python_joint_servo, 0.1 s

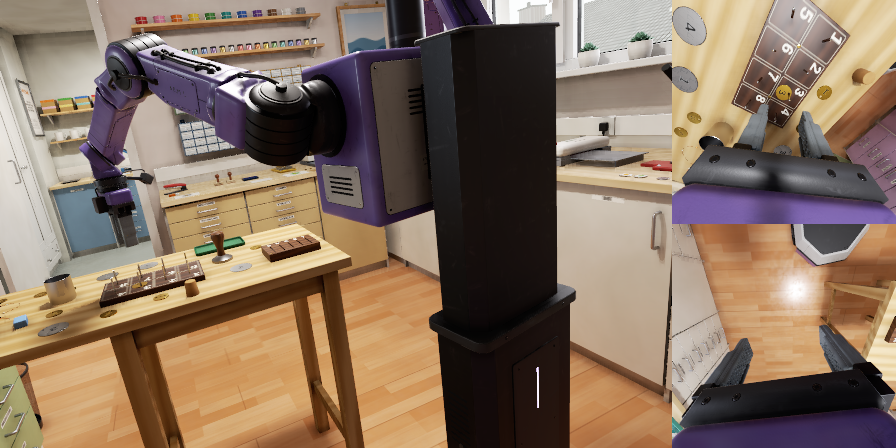R joints 170 -20 -35 127 45 -69 -29, 353 -380 266, 0 0 -100, 0 100 0, 94. L joints 125 25 0 62 4 -72 108, 598 448 134, 0 0 -100, -98 -20 0, 44. Torso joints 741. Base. Camera -514 511 366, 84 -48 -26, -53 -84 -14
right.servo_j([2.961, -0.343, -0.619, 2.215, 0.784, -1.203, -0.514])
right.gripper.move(0.094)
left.servo_j([2.177, 0.441, -0.001, 1.084, 0.066, -1.251, 1.887])
left.gripper.move(0.044)
torso.move(0.741)
base.move(0.000, 0.000, 0.000)

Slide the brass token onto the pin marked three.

finish()
